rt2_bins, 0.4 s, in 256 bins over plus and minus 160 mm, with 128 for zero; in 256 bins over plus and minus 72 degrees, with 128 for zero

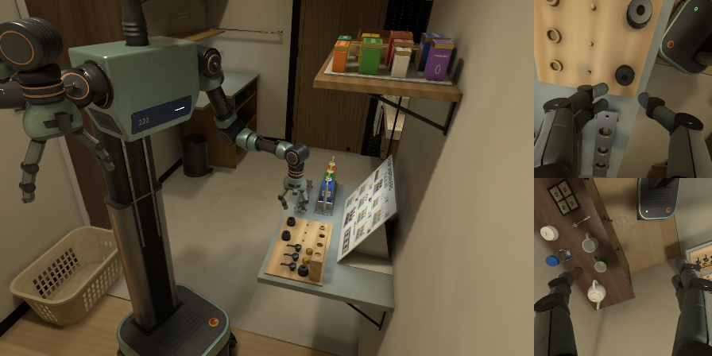R 331 -396 550, 0 0 -100, 0 100 0, 126, tips 0 -75 146, 12 74 147, -12 74 147. L 401 358 86, 0 0 -100, -88 -47 0, 38, tips 0 28 146, 12 -27 147, -12 -27 146. Base. Camera 940 -649 882, -48 72 -51, 82 57 3

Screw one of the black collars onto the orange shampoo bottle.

0 128 128 128 128 128 128 0 128 128 128 128 128 128 128 128 128 129 119 118 128 128 126 178 128 128 128 128 128 128 128 128 128 128 128 128
